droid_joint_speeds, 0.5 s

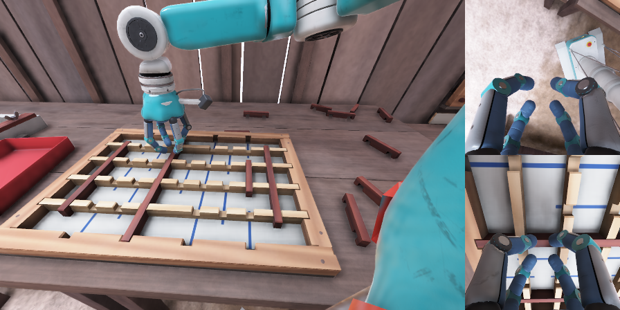R joints 62 41 -68 89 74 -82 -31, 479 -182 49, -1 3 -100, 2 100 3, 25, tips 0 -18 122, 19 0 123, 0 20 123, -20 0 123. L joints 81 79 -73 120 -80 85 -7, 389 303 226, -1 0 -100, 41 -91 0, 31, tips 0 22 123, 22 0 123, 0 -22 123, -22 0 123. Torso joints 491. Base. Head -43 38. Camera 140 -59 278, 58 -54 -61, -68 -73 0

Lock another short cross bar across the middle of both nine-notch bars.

[-0.10, 0.35, 0.09, 0.05, 0.09, 0.03, -0.27, 0.75, 0.000, -0.004, -0.001, 0.000, 0.000, 0.000, 0.000, 0.002, 0.000, 0.000, 0.000, 0.000, 0.00, 0.00, 0.00, 0.00, 0.00, 0.00, 0.00, 0.75, 0.000, 0.000, 0.000, 0.000, 0.000, 0.000, 0.000, 0.000, 0.000, 0.000, 0.000, 0.000, 0.000, 0.000, 0.000, 0.000, 0.00, 0.00]
